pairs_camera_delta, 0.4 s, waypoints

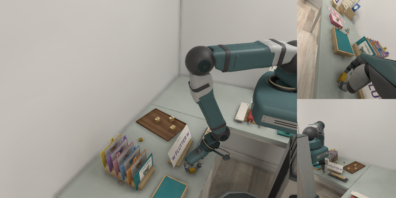R 210 333 980, 4 78 63, -97 18 -16, 16, tips 15 25 124, 16 69 125, 7 43 74. Camera 847, -6 -84 -54

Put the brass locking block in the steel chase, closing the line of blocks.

position x=+0 y=+0 z=+0 grip=-16 thumb thumb_x=+0 thumb_y=+8 thumb_z=-2 index index_x=+1 index_y=-9 index_z=-2 middle middle_x=+0 middle_y=+0 middle_z=-3
